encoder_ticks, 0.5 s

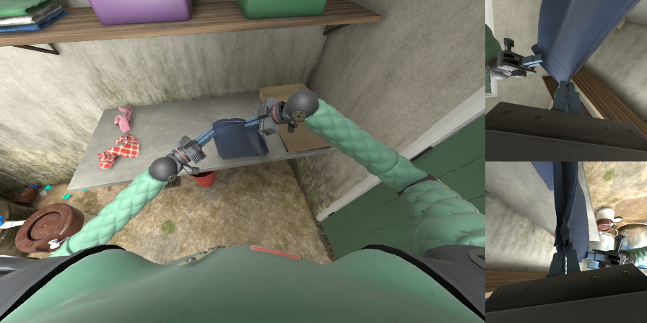R joints 40 43 -46 136 60 -66 -20, 596 -23 1150, 34 70 -63, -92 11 -38, 4. L joints -4 44 -22 139 27 -11 22, 566 119 1130, 70 -71 13, 72 67 -18, 4. Torso joints 824. Base. Head 0 55. Camera 131 1 1571, 57 0 -82, 0 -100 0
2504,2540,1522,3592,2726,1298,1819,4,1998,2546,1793,3627,2361,1921,2299,4,824,0,0,2048,2048,2674

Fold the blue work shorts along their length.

2479,2551,1517,3606,2701,1313,1818,2,1968,2543,1789,3625,2345,1946,2285,0,824,0,0,2048,2050,2673
